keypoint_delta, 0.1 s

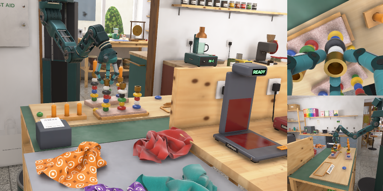R -159 330 1485, 0 100 0, -88 0 48, 33, tips 0 -25 152, 21 12 153, -22 13 153. Base. Camera 525, 2 26 97, 100 -6 0

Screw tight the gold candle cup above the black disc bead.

R500500500510500513491500487t500498500i502501499m499501499 B500500500
